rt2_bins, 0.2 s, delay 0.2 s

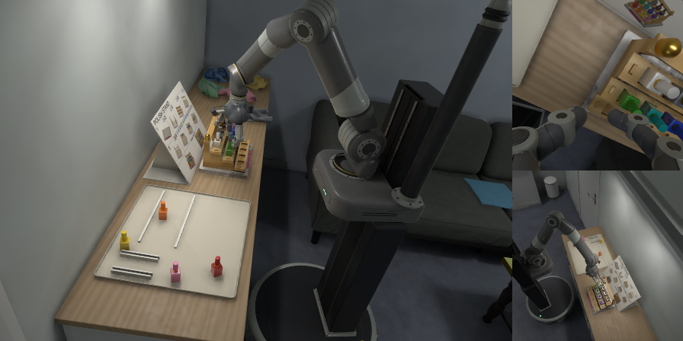R 426 -306 969, 1 -5 -100, 29 -96 5, 23, tips 0 -24 176, 30 119 162, 0 22 178, -30 124 158. Base. Camera 558 920 1687, -16 -81 -57, -99 10 13

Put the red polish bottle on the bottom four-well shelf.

0 133 172 124 128 128 128 215 128 128 128 128 128 128 128 129 128 128 128 128 128 128 128
